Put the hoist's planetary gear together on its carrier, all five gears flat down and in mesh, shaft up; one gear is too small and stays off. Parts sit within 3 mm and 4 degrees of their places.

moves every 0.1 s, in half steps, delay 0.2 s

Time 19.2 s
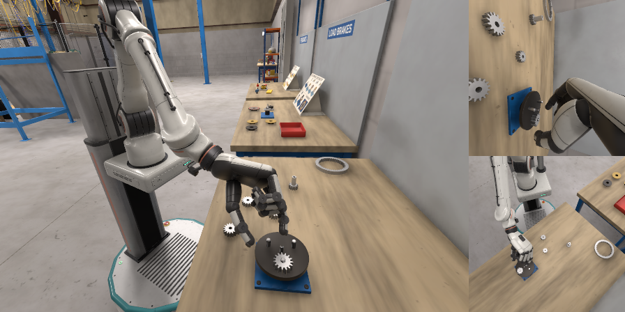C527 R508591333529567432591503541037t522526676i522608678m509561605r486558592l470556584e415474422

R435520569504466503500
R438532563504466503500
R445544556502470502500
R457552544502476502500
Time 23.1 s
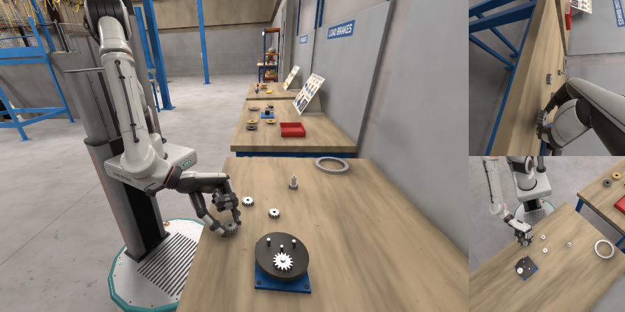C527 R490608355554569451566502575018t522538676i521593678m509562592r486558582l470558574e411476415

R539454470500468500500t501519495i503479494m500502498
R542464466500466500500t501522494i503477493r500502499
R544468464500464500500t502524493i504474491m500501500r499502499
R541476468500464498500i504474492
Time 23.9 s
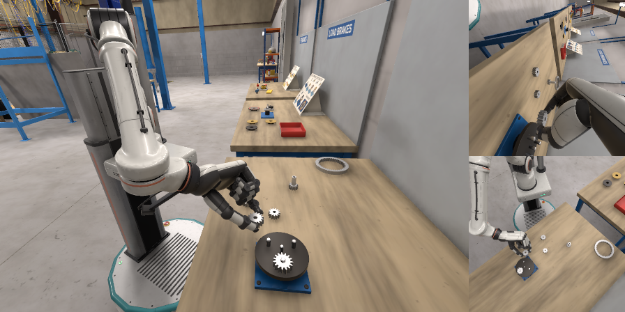C527 R508593343570569483522502598019t522538676i521592678m509564589r485561579l469559572e421487398

R537490471498472500500
R534492475498474498500
R534492477500474498500
R532496479500476498500
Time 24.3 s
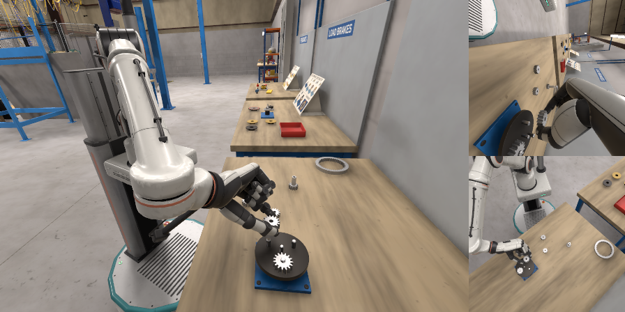C527 R516591337572569500499502600019t522538676i521592678m509564589r485561579l469559572e429500387

R529498480500480498500
R527500482500482498500
R525502484498482498500
R520504487498486498500
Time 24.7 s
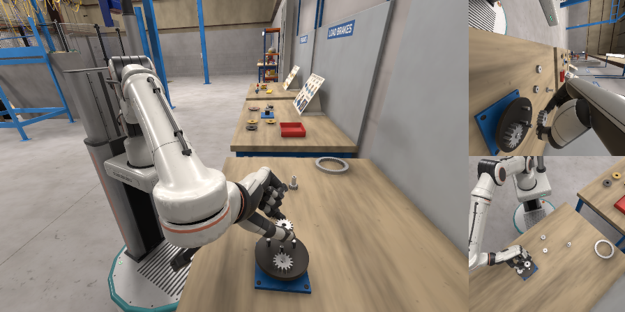C527 R523591333571569513481501598019t522538676i521592678m509564589r485561579l469559572e436516379

R516506490498490498500
R511506492500492498500
R509508495500494500500
R504510499
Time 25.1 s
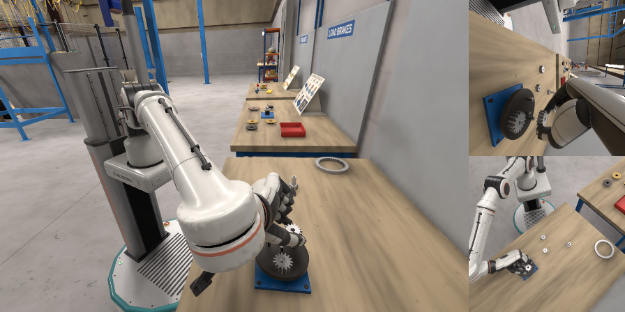C527 R526592331570569519472501596019t522538676i521592678m509564589r485561579l469559572e441530375

R502508502
R500504502500500498500
hold
hold
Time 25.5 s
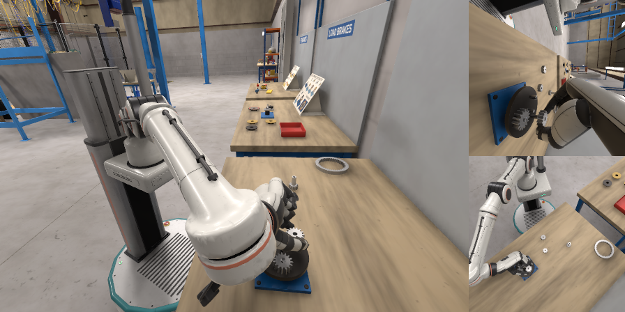C527 R527595330570569521470501596019t522538676i521592678m509564589r485561579l469559572e442535374

hold
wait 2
R498498502500500502500
R498502502
R497506504
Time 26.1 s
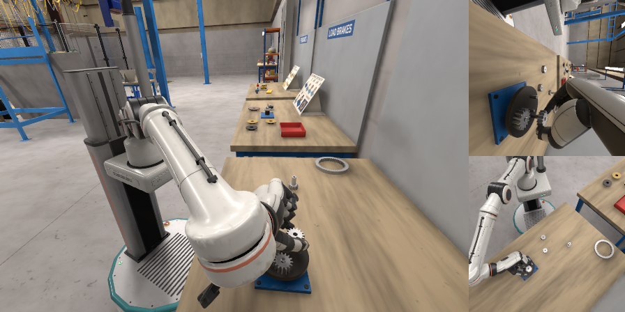C527 R527595330569569521470501596019t522538676i521592678m509564589r485561579l469559572e442535374

R497510504
R498508502
R498510502
R500508502
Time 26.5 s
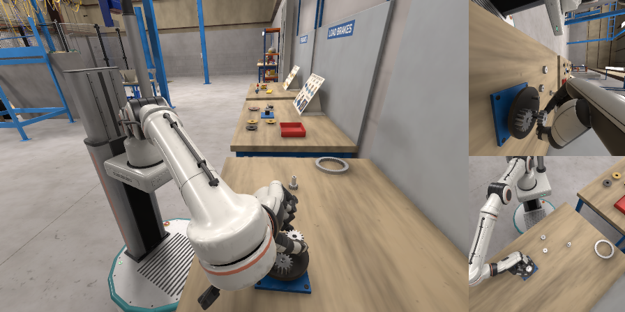C527 R527597330569569521470501596019t522538676i521592678m509564589r485561579l469559572e442536374

R500508502
R498508502
R498508502
R498510502
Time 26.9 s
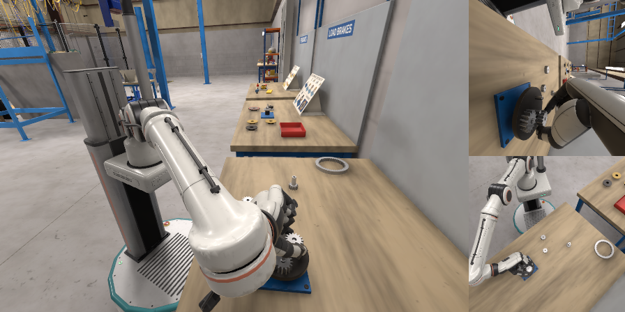C527 R527599330569569521470501596019t522538676i521592678m509564589r485561579l469559572e442537374

R500508502
R500504502
hold
hold
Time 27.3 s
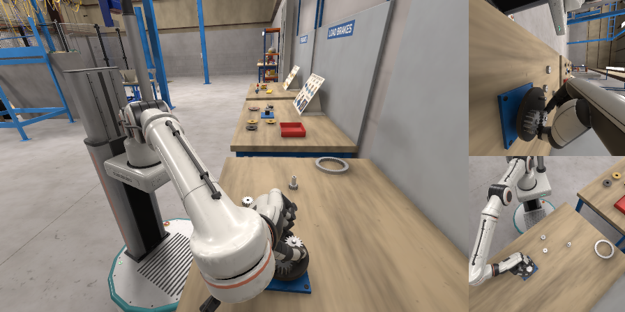C527 R527601330569569521470501596019t522538676i521592678m509564589r485561579l469559572e442537373

Rt502512497i502487497
R500498502t501500500i500499500
Rt500499500i500501500
Rt500499500i500501500
Rt500498500i500501500
Rt500498500i500502500
Rt500495500i501506500m500497504r500498505l501498505
Rt500497500i501507499m500499505l500498505
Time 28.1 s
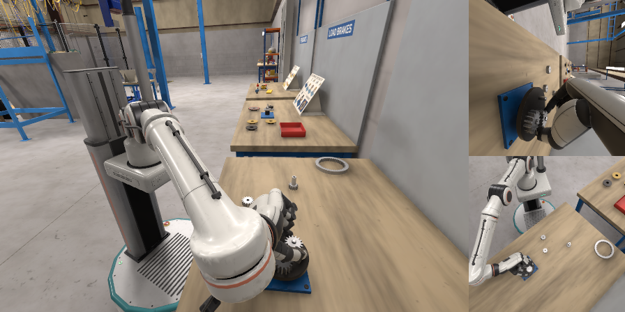C527 R527601330569569521470501596023t522535676i521595678m509564589r485561579l469559572e442537373

R497492504m500498510
R497478504t500495500i500510499m499500509r501497505l501497504
R497464504500502500500t500494500i500508500m499500509r501497505l502497505
R494466511500504500500i500504500m500500506r500497505
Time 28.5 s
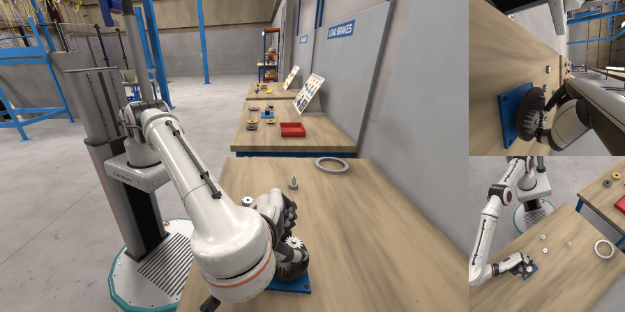C527 R527600330569569521470501596029t522532676i522602677m509562597r486559585l469557577e442536374

R491474521500506500500i500500501m500500504r500500503l501500503
R488480528500508500500r500500503
R482484536500510500500r500501502l500501502
R479486541500510500500r500501502
